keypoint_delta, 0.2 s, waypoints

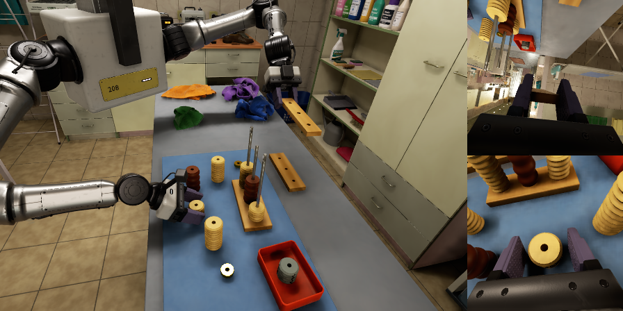R -72 515 473, 85 50 15, 17 0 -99, 62. L 168 295 690, 13 67 -73, 98 0 18, 35. Camera 553, 3 58 81, 100 -5 0

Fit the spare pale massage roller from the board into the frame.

R500500500507500456492500544 L499499499466501496535501508
